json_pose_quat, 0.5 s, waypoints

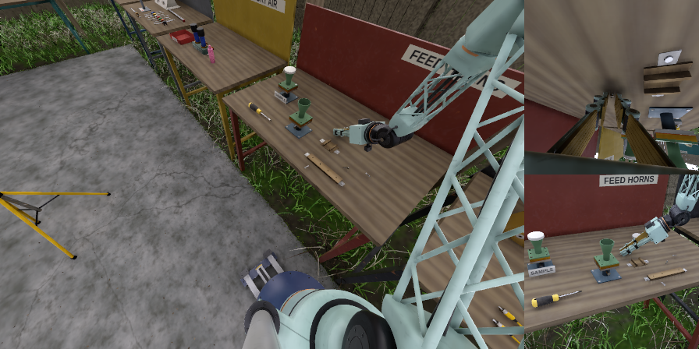R 890 190 28, 57 51 -64, -66 75 0, 18. Camera 43 242 710, 49 25 -84, 45 -89 0
{"arm": {"position": [0.890, 0.190, 0.028], "rotation": [0.394, -0.321, 0.848, 0.150], "gripper": 0.018}}

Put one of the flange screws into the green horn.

{"arm": {"position": [0.891, 0.191, 0.027], "rotation": [0.395, -0.321, 0.848, 0.149], "gripper": 0.000}}
